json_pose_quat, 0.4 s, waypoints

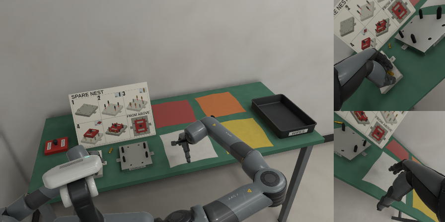R 571 -266 921, 0 0 -100, 99 17 0, 96, tips 17 -13 122, 29 106 123, 6 107 125, -18 107 121. L 550 157 857, 0 0 -100, -100 -1 0, 25, tips 17 -26 124, 25 -68 125, 6 -68 125, -13 -40 67. Base. Camera -315 -205 1778, 82 1 -58, -2 -100 -6
{"right": {"position": [0.571, -0.266, 0.921], "rotation": [0.000, 0.645, 0.764, -0.002], "gripper": 0.096, "thumb": [0.017, -0.013, 0.122], "index": [0.029, 0.106, 0.123], "middle": [0.006, 0.107, 0.125], "ring": [-0.018, 0.107, 0.121]}, "left": {"position": [0.550, 0.157, 0.857], "rotation": [0.001, 0.710, -0.704, -0.002], "gripper": 0.025, "thumb": [0.017, -0.026, 0.124], "index": [0.025, -0.068, 0.125], "middle": [0.006, -0.068, 0.125], "ring": [-0.013, -0.040, 0.067]}, "base": [0.000, 0.000, 0.000]}

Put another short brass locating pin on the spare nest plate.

{"left": {"gripper": 0.014, "thumb": [0.017, -0.032, 0.124], "index": [0.025, -0.063, 0.125], "middle": [0.006, -0.063, 0.125]}}
